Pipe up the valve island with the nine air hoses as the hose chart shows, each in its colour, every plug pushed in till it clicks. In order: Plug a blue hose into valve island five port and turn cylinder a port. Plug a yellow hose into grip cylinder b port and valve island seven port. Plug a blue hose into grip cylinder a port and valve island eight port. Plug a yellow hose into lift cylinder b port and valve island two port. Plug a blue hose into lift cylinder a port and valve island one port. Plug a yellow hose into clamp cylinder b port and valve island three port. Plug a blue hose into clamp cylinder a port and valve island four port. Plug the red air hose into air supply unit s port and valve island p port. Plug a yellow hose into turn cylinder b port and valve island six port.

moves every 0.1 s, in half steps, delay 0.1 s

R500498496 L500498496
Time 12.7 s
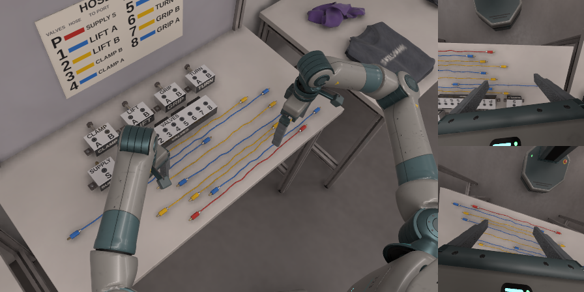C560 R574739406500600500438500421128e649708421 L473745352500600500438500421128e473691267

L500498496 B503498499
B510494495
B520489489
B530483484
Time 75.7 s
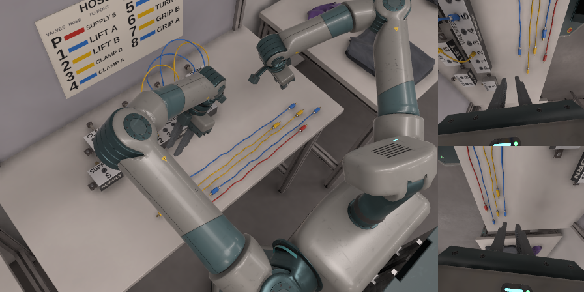C560 R581756464538586534443492582024e633673463 L489760391461587469568504427024e474666350

R585608538511486466500 L533600469474506521500
R577612534509488474500 L529600473480506518500
R563608527 L524594476
R550600519502496490500 L516584482492502506500
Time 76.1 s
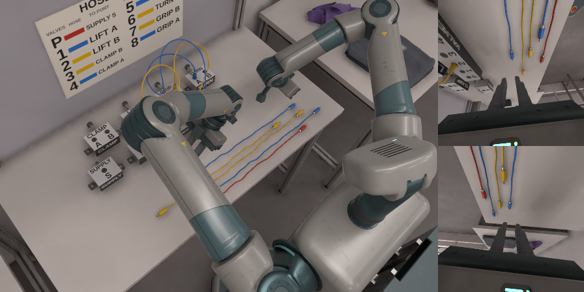C560 R592771470549577541437498578024e632681465 L494774387451577459565501424024e481675361

R530582511502498496500e498550510 L508566490
R516562504e490536506 L502548496
R506538500 L500530498
R502520498
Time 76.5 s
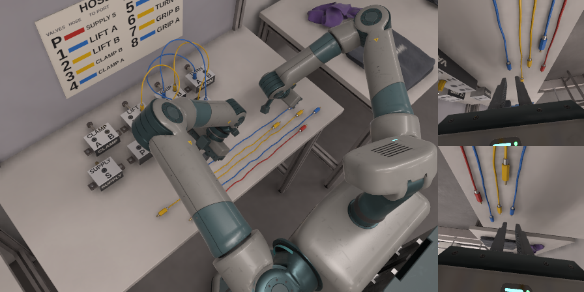C560 R599786473552574543436500577024e632691467 L496786385449574456565500424024e483685366

hold
L500500498
hold
hold
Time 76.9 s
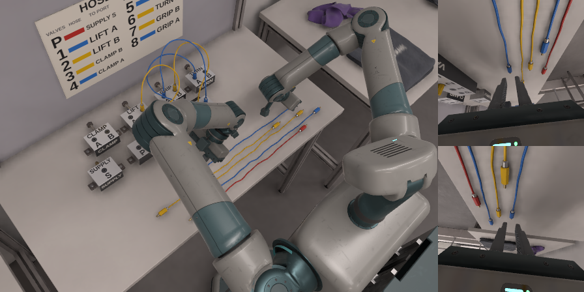C560 R599788473551574543436500576024e632691467 L496788386449574457564500424024e484686366

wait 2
R498496496 L498498496
hold
L496500496
L498500496
hold
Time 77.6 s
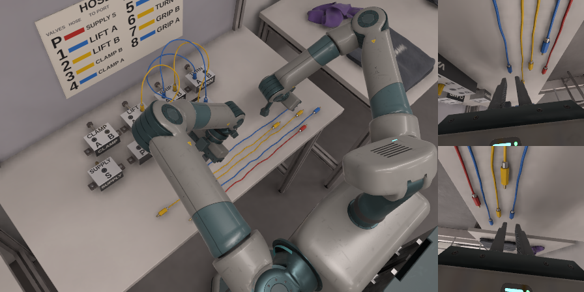C560 R599788473551574543436500576024e631691467 L495788385449574457564500424024e483686366

hold
R500510496 L500510498
R500522496 L500524498
R500538496 L500538498
R500546498 L500548498
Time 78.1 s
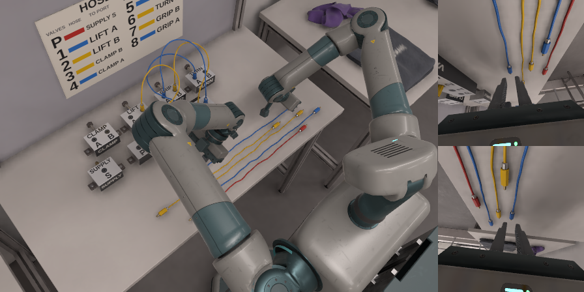C560 R599789472551574543436500577024e631692467 L495789385449574457564500424024e483687366

R500546498 L500546498
R500536498 L498538498
R500522496 L500522496
L500510496
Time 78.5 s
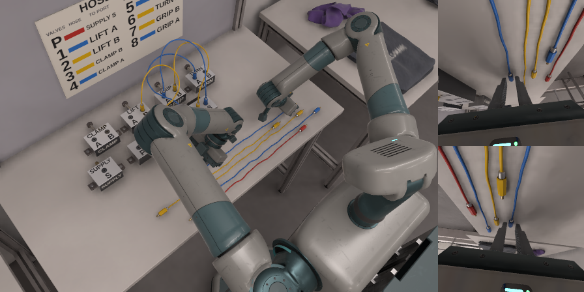C560 R599796473551574543436500577024e629697468 L495796386449574456565500424024e484692368

hold
R500500498500498500476 L500500498502502500476
R500498498 Le504496502
hold
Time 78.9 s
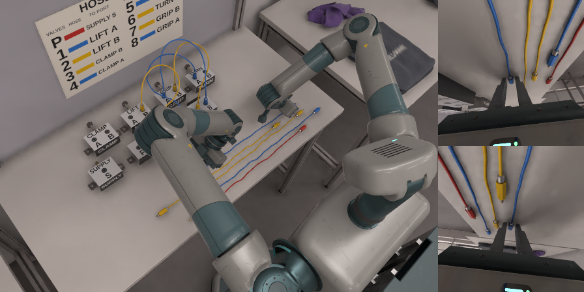C560 R599798472551574543436500576015e629698468 L495798385449574457564500423013e484693368

L500498498500500500500
hold
hold
hold
